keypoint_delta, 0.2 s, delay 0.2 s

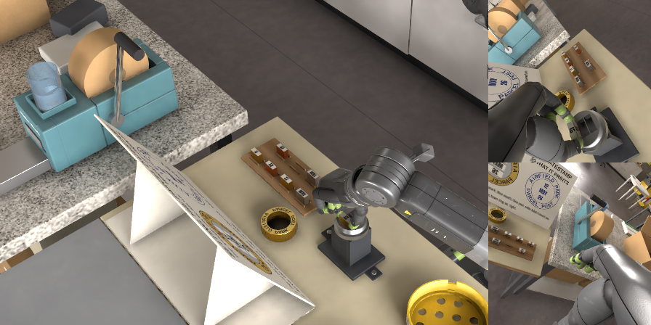R 122 872 1361, 0 100 0, -93 0 -36, 96, tips 15 -12 123, 21 106 124, 4 106 125, -13 107 122, -28 104 102. L 84 1093 929, -1 100 0, 58 0 -81, 11, tips 15 -28 124, 15 -63 125, 7 -45 63, -10 -43 56, -22 -42 51. Base. Camera 1207, -6 71 70, 100 9 0

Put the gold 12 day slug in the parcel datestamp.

R500500500 L500501500503499497498499504t500501500i500498500m500500500r500500500l501501500 B500500500
